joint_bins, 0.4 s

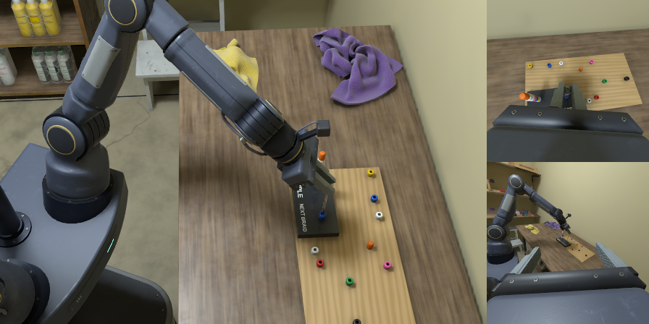R joints -75 -47 -60 88 11 78 100, 359 -315 394, 34 93 -14, 92 -29 27, 110. L joints 0 23 5 96 120 -33 54, 606 259 155, 63 14 -76, 21 -98 -1, 15. Torso joints 469. Base. Camera 691 -465 1176, -21 56 -80, 94 35 0

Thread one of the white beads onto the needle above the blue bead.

128 128 128 128 128 128 128 255 118 143 103 141 95 155 168 21 129 128 128 128
